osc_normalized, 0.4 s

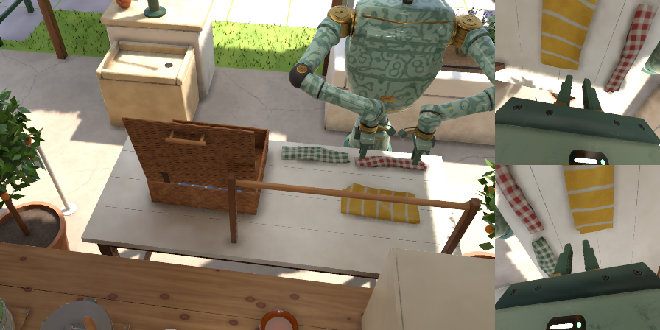R 432 -102 205, 7 2 -100, 100 -1 7, 20. L 436 97 206, 6 -1 -100, -100 -1 -6, 20. Base. Camera 1728 -356 1474, -67 -10 -73, -15 99 0

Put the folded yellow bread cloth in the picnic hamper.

[0.034, 0.017, -0.297, 0.004, 0.061, 0.000, 0.23, 0.030, -0.002, -0.300, -0.006, 0.045, -0.001, 0.23, 0.000, 0.000, 0.000]
